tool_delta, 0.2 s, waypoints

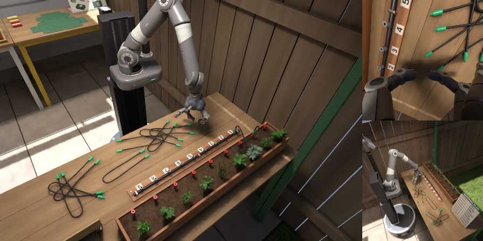R 129 953 959, 12 99 -9, -82 15 55, 23, tips 0 -25 158, 30 125 157, 0 22 160, -30 122 159. Base. Camera 1873, 3 70 71, 100 -4 0

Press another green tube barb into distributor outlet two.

R510508512490501529499t500500500i500500500m500500500r500502498 B500500500
